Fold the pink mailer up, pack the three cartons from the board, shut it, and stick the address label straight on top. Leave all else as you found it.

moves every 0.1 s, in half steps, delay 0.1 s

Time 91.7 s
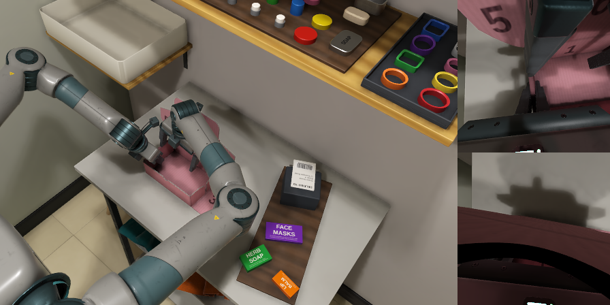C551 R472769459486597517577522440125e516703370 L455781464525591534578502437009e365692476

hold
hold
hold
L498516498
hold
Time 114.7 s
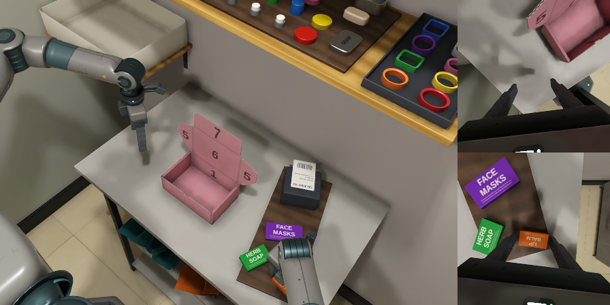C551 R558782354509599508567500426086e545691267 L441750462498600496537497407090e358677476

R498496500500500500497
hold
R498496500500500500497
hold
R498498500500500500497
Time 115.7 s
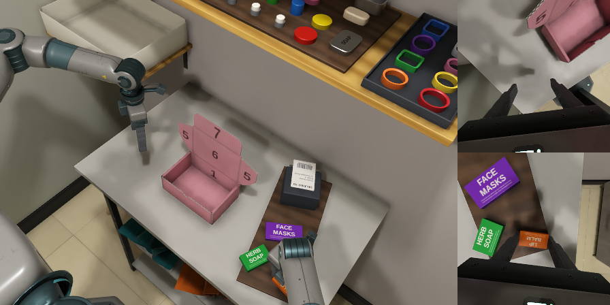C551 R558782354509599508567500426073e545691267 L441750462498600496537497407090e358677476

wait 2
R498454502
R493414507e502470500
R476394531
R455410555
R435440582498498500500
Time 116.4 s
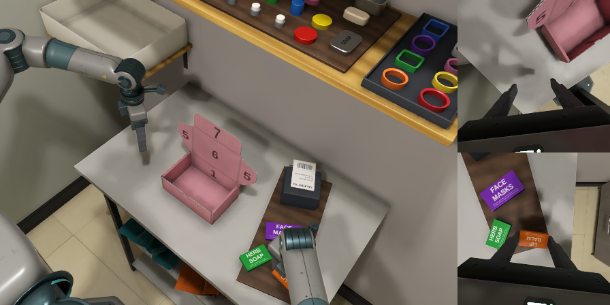C551 R556769357509599508567500426073e545687267 L441750462498600496537497407090e358677476

R425462597498496500500
R420476603500494500500
R420480603500494500500e511490614
R418482602500494500500e507488616
R418480602500494500500e500484625
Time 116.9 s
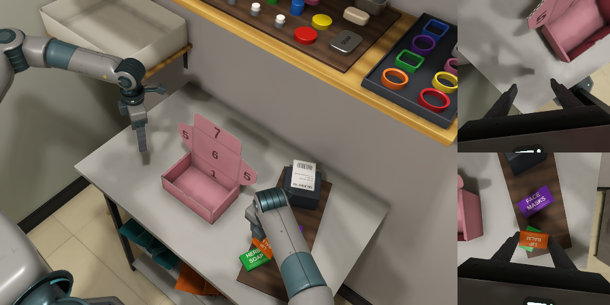C551 R541762378509599508569499428073e548684287 L441751462498600496537497407090e358677476

R416482600502494500500
R415484598502494500500
R407488593502494500500
R402492588500494500500
R398496584500494500500
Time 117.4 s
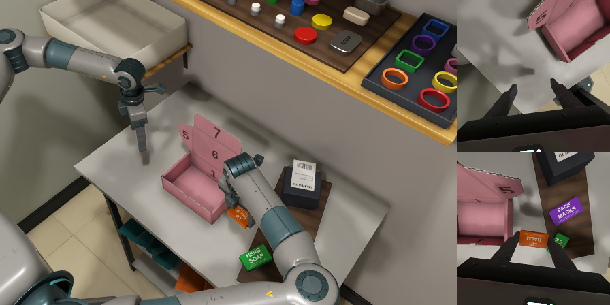C551 R522759399509599508572499431073e547682312 L441751462498600496537497407090e358677476

R397498581500494500500
R397498581502494500500e461496614
R397498579502494500500
R397498579502494500500
R395498579500494500500
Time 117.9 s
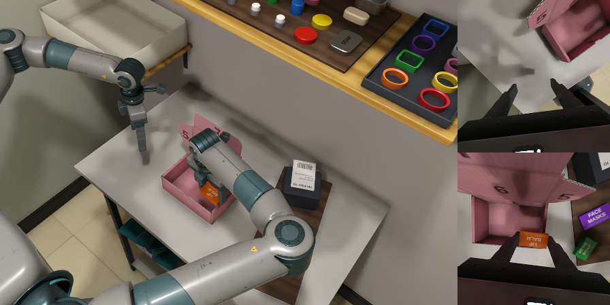C551 R501759417509599508575499434073e540681337 L440751462498600496537497407090e358677476

R395498581500494500500
R401502576500494500500
R431526552502496500500
R464552526
R491572505
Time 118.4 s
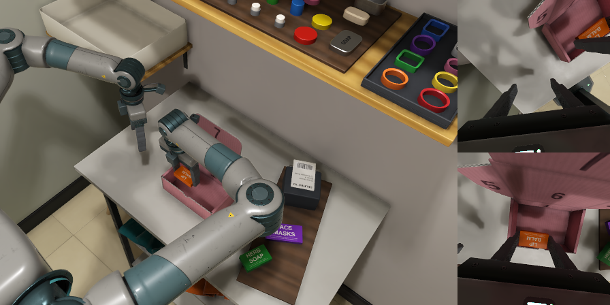C551 R481761433509599508578499437073e527682359 L440751462498600496537497407090e358677476

R501578496
R501580496
R498578498
R498564498
R500544498
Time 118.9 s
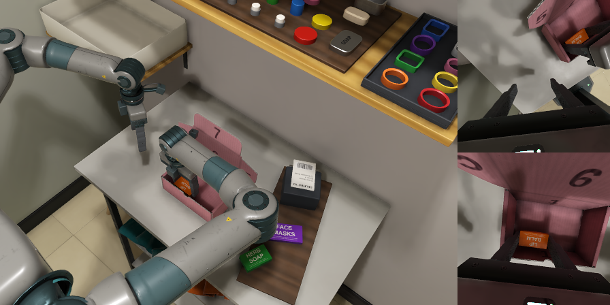C551 R481778433508599509578499437073e526693361 L440751462498600496537497407090e358677476

R501524496
R500508498500500500509
hold
hold
R500498498
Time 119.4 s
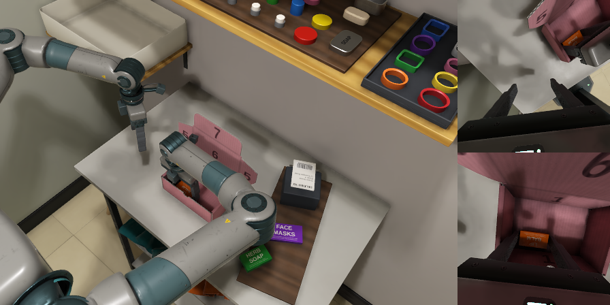C551 R480783433508599509578499437082e525697361 L440751462498600496537497407090e358677476

hold
hold
hold
hold
R502498496
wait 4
R495454491
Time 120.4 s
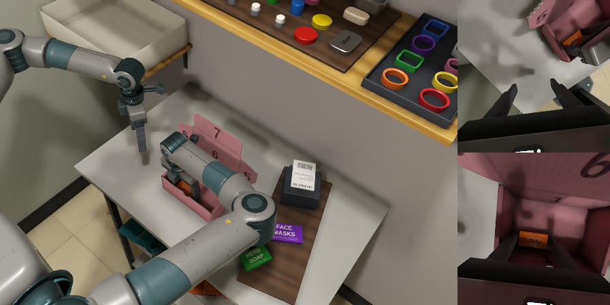C551 R481783433508599509578499437082e525697361 L440751462498600496537497407090e358677476

R492410487
R492374481
R499374474500502500500e514422484 Le504504501
R528400455500514500500
R558432439500526500506
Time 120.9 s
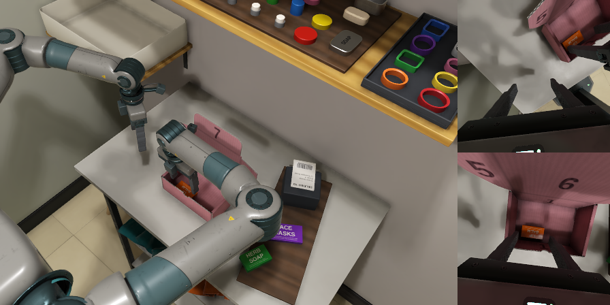C551 R480766430508599509578499437082e527686359 L440751462498600496537497407090e358677476

R587466422500536500500
R600482416500540502500
R604490415500542500500
R604494415498542500500
R605496421498542500500e539496402
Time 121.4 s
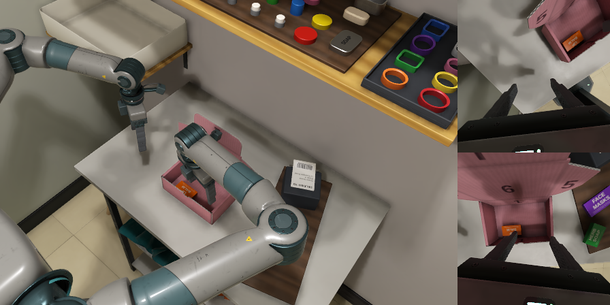C551 R497756416510599507560500420088e538680341 L440751462498600496537497407090e358677477

R610498430498542500500
R618500447500542500500
R624502462500542500500
R629502472500540500500
R630504476500540498500
